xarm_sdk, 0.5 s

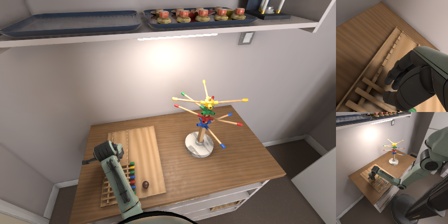R 569 192 50, -16 0 -99, 99 1 -16, 13, tips 20 40 148, 30 72 150, 8 72 150, -13 48 80. Base. Head -11 43. Camera 111 -16 821, 72 -14 -68, -19 -98 0
arm.set_servo_cartesian([568.5, 192.4, 49.7, -171.0, 0.0, 90.8])
arm.set_gripper_position(97)
arm.move_thumb(19.6, 40.0, 148.4)
arm.move_index(30.5, 72.2, 150.4)
arm.move_middle(8.3, 72.3, 149.6)
arm.move_ring(-13.3, 48.5, 80.2)
base.move(0.0, 0.0, 0.0)
head.move(-11.0, 43.1)

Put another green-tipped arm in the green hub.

arm.set_servo_cartesian([567.4, 192.6, 28.6, -171.0, 0.0, 90.8])
arm.move_thumb(19.6, 39.6, 148.5)
arm.move_index(30.6, 72.4, 150.6)
arm.move_middle(8.2, 71.8, 148.9)
arm.move_ring(-13.3, 48.0, 80.0)
base.move(0.1, 0.0, 0.0)
